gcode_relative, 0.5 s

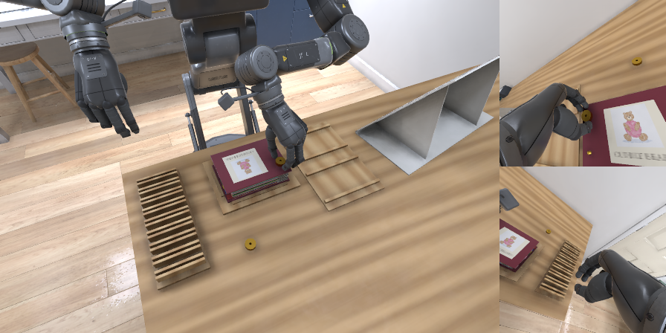R 422 -288 198, 0 0 -100, 100 1 0, 10, tips 15 34 124, 24 59 125, 7 59 125, -10 40 66, -22 39 60. L 497 19 63, 2 1 -100, -91 -42 -2, 27, tips 15 -26 124, 24 -68 126, 7 -68 125, -10 -40 66, -21 -39 59. Base. Camera 864 -180 556, -59 19 -79, 31 95 0

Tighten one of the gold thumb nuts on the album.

T1 G91 G1 X0.0 Y-0.4 Z-0.1 A0.0 B0.0 C0.0 S9.8
T2 G91 G1 X0.6 Y-0.7 Z-0.8 A-0.1 B-0.1 C0.1 S27.1
